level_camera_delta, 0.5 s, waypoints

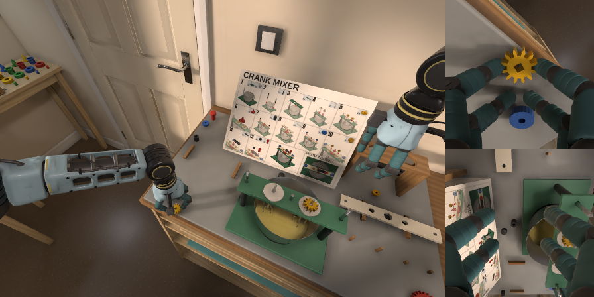R 332 379 283, 0 100 0, -41 0 -91, 46, tips 18 -31 131, 19 31 131, -19 31 131, -19 -31 131. L -153 624 297, 0 100 0, -97 0 -25, 27, tips 19 21 131, 19 -22 131, -19 -12 129, -19 12 129. Base. Head 0 50. Camera 1501, 0 77 64, 100 0 0

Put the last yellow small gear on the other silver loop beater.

R500500501500500500499t500500500i500500500m500500500r500500500 L515445501500501501483t500486494i500520492m500511495r500489495 B500500500
